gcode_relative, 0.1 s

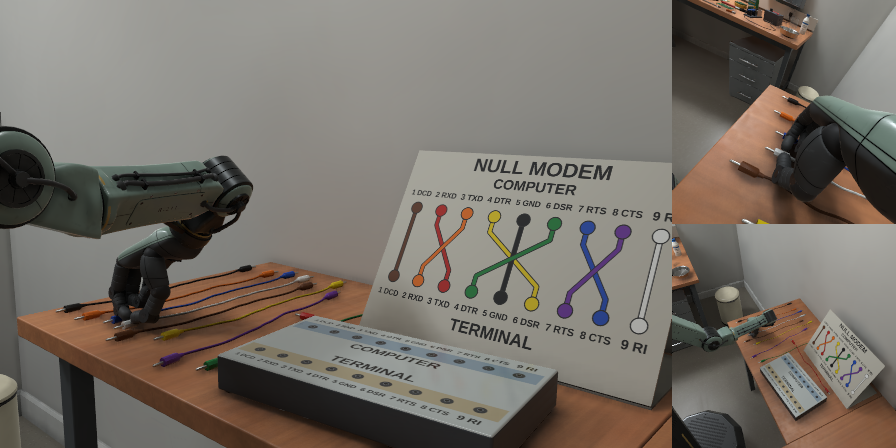R 549 -256 5, -17 22 -96, 78 63 1, 0, tips 22 42 129, 25 67 130, 8 52 89, -13 48 80. Base. Camera -465 -399 326, 97 -17 -17, -17 -99 0

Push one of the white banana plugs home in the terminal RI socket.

G91 G1 X-4.5 Y-4.1 Z0.0
